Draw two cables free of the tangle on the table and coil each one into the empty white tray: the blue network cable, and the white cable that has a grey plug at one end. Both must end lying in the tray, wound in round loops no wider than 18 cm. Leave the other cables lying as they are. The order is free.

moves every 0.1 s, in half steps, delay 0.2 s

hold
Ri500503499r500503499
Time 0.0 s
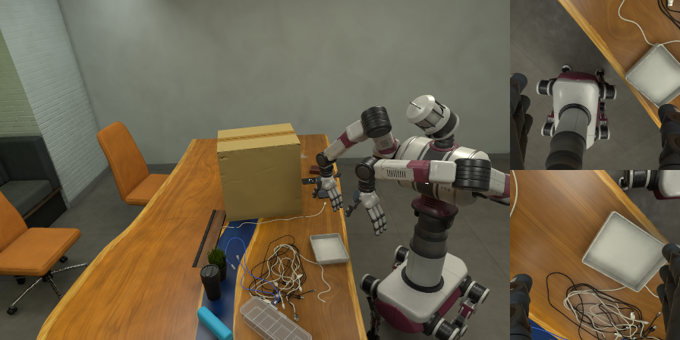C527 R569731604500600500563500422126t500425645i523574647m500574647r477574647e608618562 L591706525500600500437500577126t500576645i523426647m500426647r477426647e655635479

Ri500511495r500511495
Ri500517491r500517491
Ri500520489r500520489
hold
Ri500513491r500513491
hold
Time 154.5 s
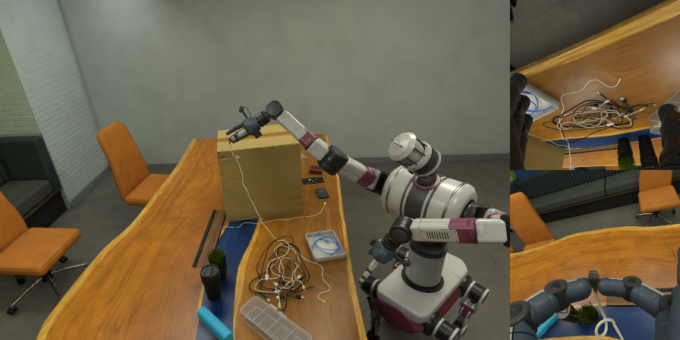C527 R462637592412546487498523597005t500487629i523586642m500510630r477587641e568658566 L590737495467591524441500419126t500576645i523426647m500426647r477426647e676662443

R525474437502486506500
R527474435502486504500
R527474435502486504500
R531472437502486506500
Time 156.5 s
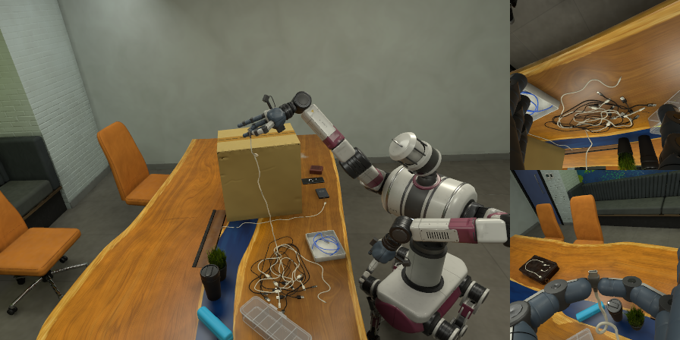C527 R487614547414531459462516591005t500487629i523586642m500510630r477587641e587654550 L590737495467591524441500419126t500576645i523426647m500426647r477426647e676661443

hold
hold
hold
hold
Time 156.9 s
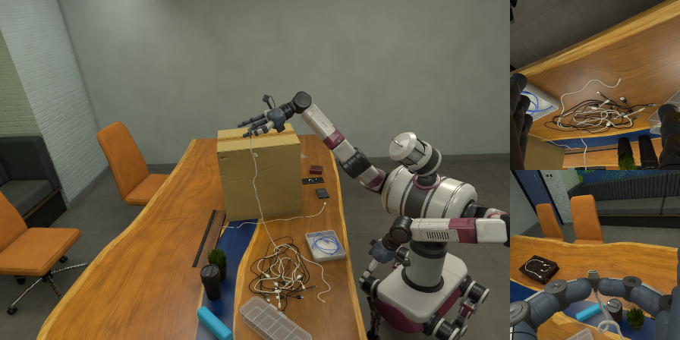C527 R487614547414531459462517591005t500487629i523586642m500510630r477587641e587654550 L590737495467591524441500419126t500576645i523426647m500426647r477426647e676661443

hold
hold
R504492502 L500494500
R508478506498500500500e512480511 L502482502e506488506
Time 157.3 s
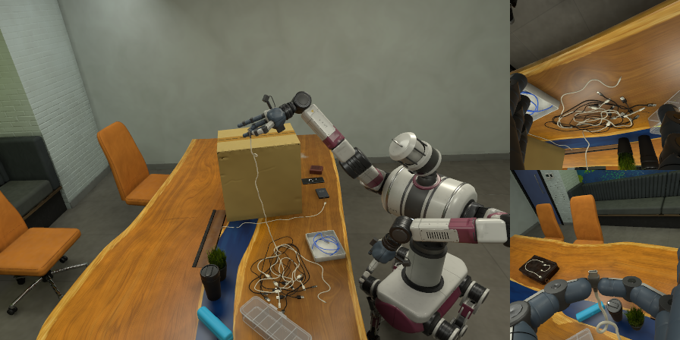C527 R487614547414531459462517591005t500487629i523586642m500510630r477587641e587654550 L590737495467591524441500419126t500576645i523426647m500426647r477426647e676661443

R510464508498500502500e519466517 L502468502498500502500e513472515
R512452511e525454523 L504456502e515462519
R506452504500500500500e523448529 L504454502e515460521
R500448500e520442535 L498448500500500500500e515454523
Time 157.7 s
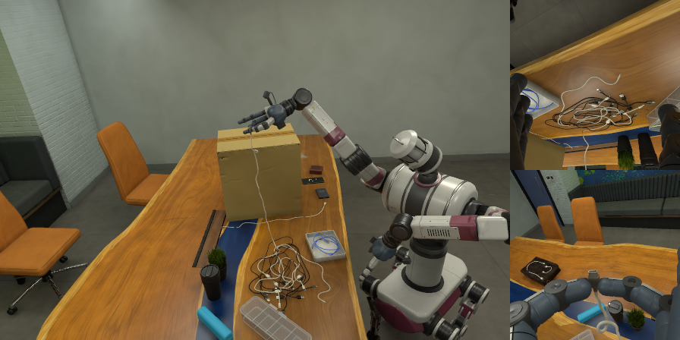C527 R489609549414530459462517591005t500487629i523586642m500510630r477587641e589650552 L590733495466591523441499419126t500576645i523426647m500426647r477426647e678658444

R502442500500500500500e516440541 L500442500e515454523
R500448502e512446537 L500446500e513458521
R498458498e511454529 L500456500e509462518
R496462496e509456524 L498462500e507462516
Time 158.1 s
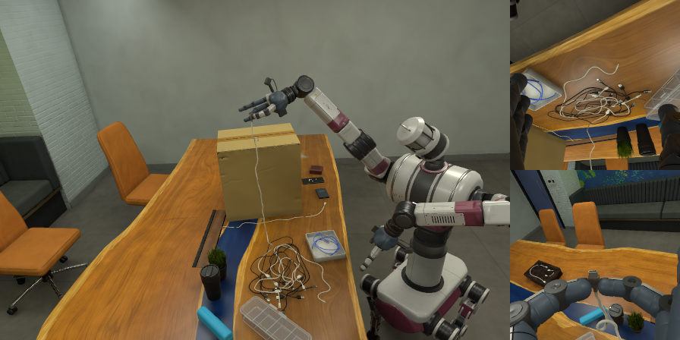C527 R490596550414530459462517591005t500487629i523586642m500510630r477587641e593637560 L591721495466591523441498419126t500576645i523426647m500426647r477426647e681649449

R498460498e507456524 L500460500e507462516
R498458500e507454524 L500458500e507462514
R496462498e505454524 L500460498e505462514
R494464496e501456524 L498462498e505464512
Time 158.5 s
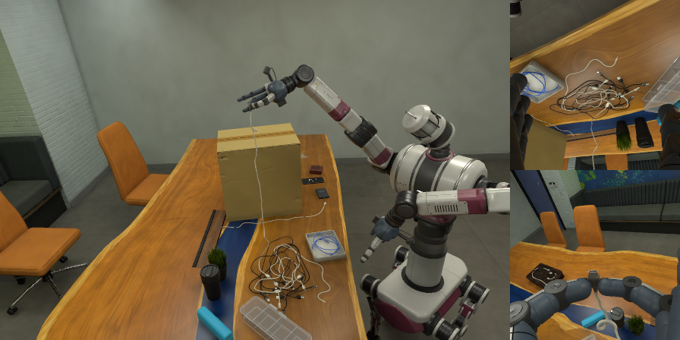C527 R490587549414530459462517591005t500487629i523586642m500510630r477587641e595627566 L591712495466591523441499419126t500576645i523426647m500426647r477426647e683640453

R496466494e501460520 L498464500e504466510
R498468496e499462516 L500466500e502468508
R498468498500500498500e499464514 L500468498e502470506
R496462498e497458518 L498462498502500500500e502466506
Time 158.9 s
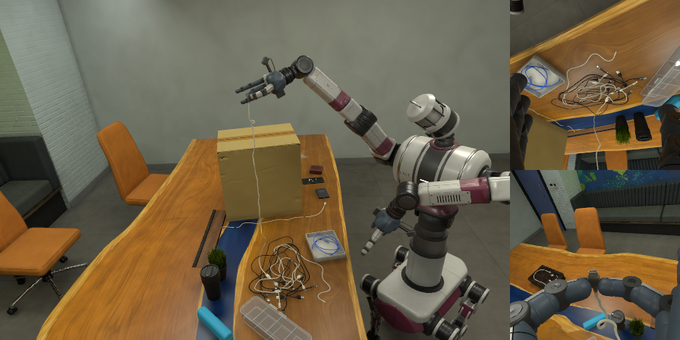C527 R489579549414530459462517591005t500487629i523586642m500510630r477587641e596618571 L591703495466591523441499419126t500576645i523426647m500426647r477426647e684633455

R496462496e499456514 L498460500e500462506
R496464498e501456512 L500462500500498498500e500462506
R496464498e500458510 L500464500e500464504
R496466498502500500500e502460506 L498466500500500500500e500464502
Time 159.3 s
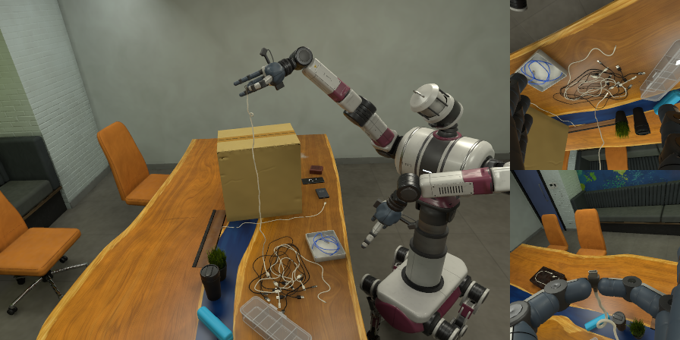C527 R488572548414531459462517591005t500487629i523586642m500510630r477587641e595609575 L590695495466591524441499419126t500576645i523426647m500426647r477426647e684625456

R498472498e506462494 L498472500e498466500
R500482498e509472488 L500482498e498476498
R500492498e504486494
L500498500
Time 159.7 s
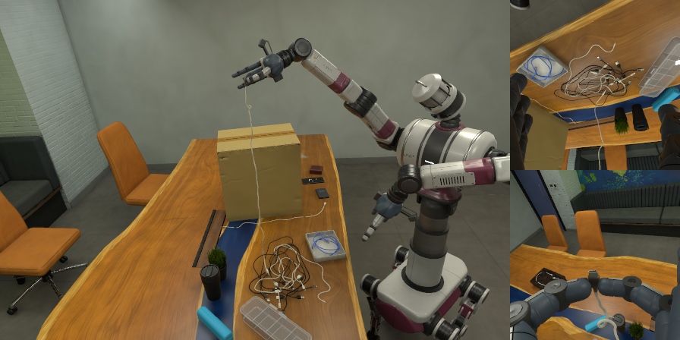C527 R487565548414531459462517591005t500487629i523586642m500510630r477587641e596600576 L590688495467591524442500419126t500576645i523426647m500426647r477426647e684618457

hold
hold
hold
hold
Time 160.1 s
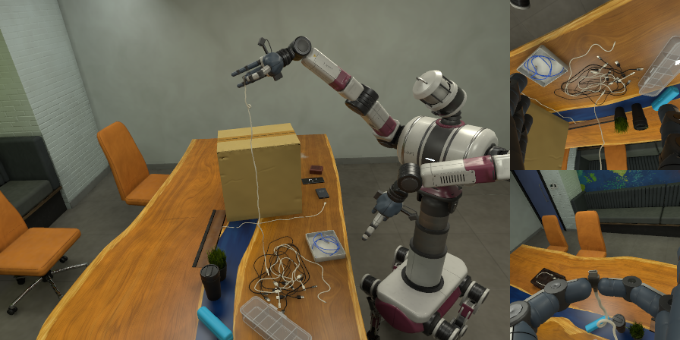C527 R487564547414531459462517591005t500487629i523586642m500510630r477587641e597599575 L590688495467591524442500419126t500576645i523426647m500426647r477426647e684617457

hold
hold
hold
hold
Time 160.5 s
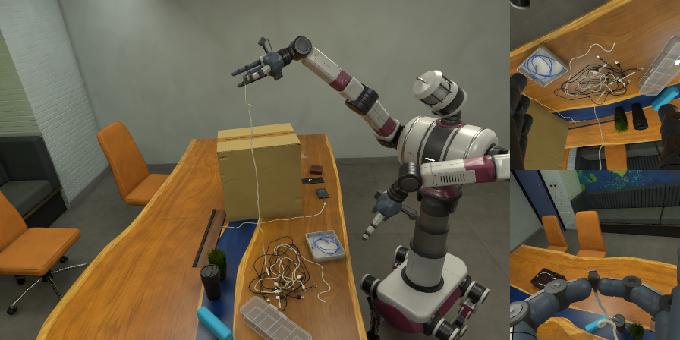C527 R487564547414531459462517591005t500487629i523586642m500510630r477587641e597599575 L590687495467591524442500419126t500576645i523426647m500426647r477426647e684617457

hold
hold
hold
hold
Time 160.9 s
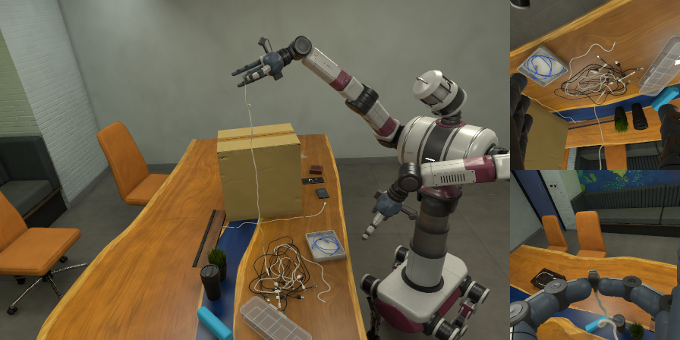C527 R487564548414531459462517591005t500487629i523586642m500510630r477587641e597598575 L590687495467591524442500419126t500576645i523426647m500426647r477426647e684617457

R491500512500502500500
R479500527500506502500
R466500544502508504500
R459498554502510506500
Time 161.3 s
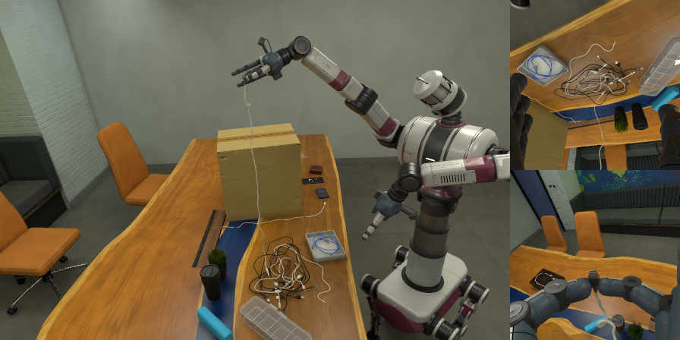C527 R486564549414531460463517592005t500487629i523586642m500510630r477587641e596598575 L590687495467591524442500419126t500576645i523426647m500426647r477426647e684617457

R457498560502512506500
R459496562502512506500
R461496564504512506500
R463496564504512506500
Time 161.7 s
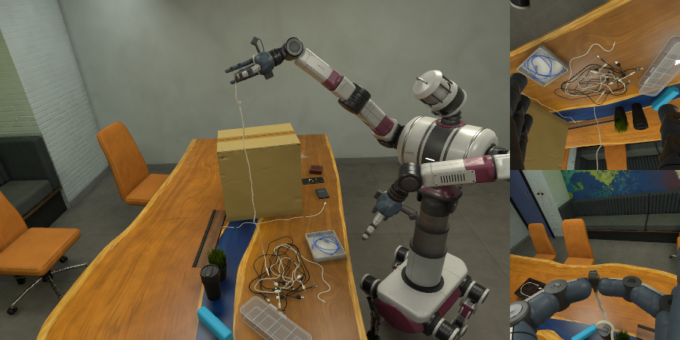C527 R478563561410528467470514594005t500487629i523586642m500510630r477587641e591599581 L590687495467591524442500419126t500576645i523426647m500426647r477426647e684617457

R465496564502512506500
R467494567502512506500
R469494569502512506500
R473494567502512506500
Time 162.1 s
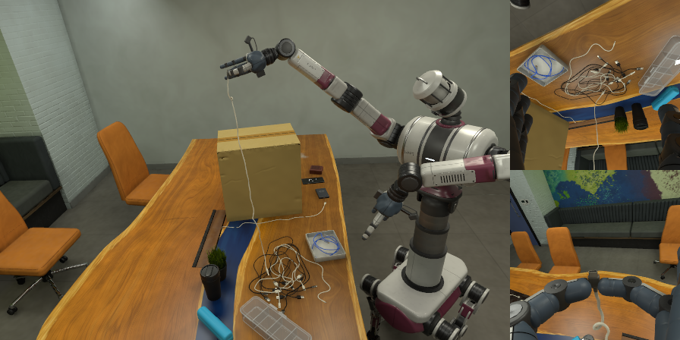C527 R470563575406525476478511597005t500487629i523586642m500510630r477587641e586599590 L590687495467591524442500419126t500576645i523426647m500426647r477426647e684617457

R477494555500510504500
R484494537500506504500
R491498520
hold
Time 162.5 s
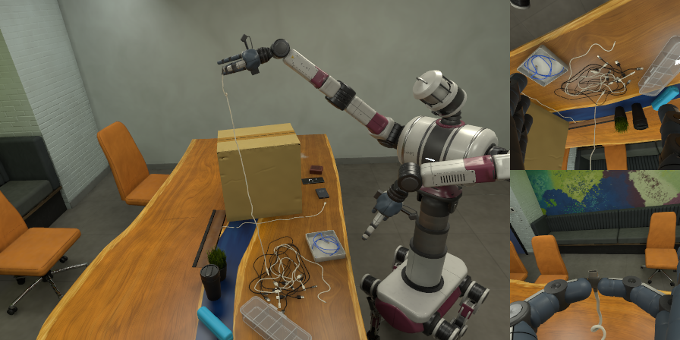C527 R465561588404522484485509598005t500487629i523586642m500510630r477587641e582600600 L590687495467591524442500419126t500576645i523426647m500426647r477426647e684617457

hold
R500500500500502500500
hold
hold
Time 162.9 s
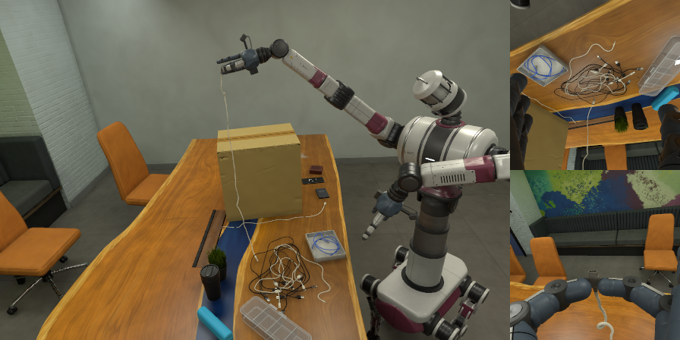C527 R464561590404521484486509599005t500487629i523586642m500510630r477587641e581600602 L590687495467591524442500419126t500576645i523426647m500426647r477426647e684617457

hold
R502496500e500496496 L500498500
R502486500e502484500 L500486500e500490498
R500470500e500468508 L500470500e500476498
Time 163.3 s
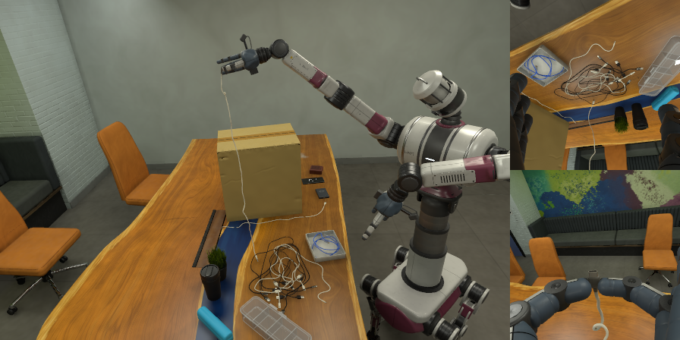C527 R464561590403521485486509599005t500487629i523586642m500510630r477587641e581600602 L590687495467591524442500419126t500576645i523426647m500426647r477426647e684617457

R500456500e495458524 L502458500e500464498
R500452502e495456526 L502456500e500460498
R498460502e502456492 L500462500e498462498
R498474498e505470482 L498474498e498474498
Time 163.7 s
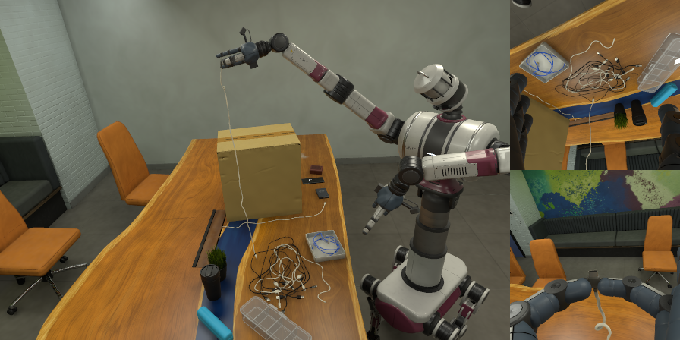C527 R464554590403521485486509599005t500487629i523586642m500510630r477587641e581594604 L591680495466591524442500419126t500576645i523426647m500426647r477426647e684612457

Re502488492 L500490498
hold
hold
hold
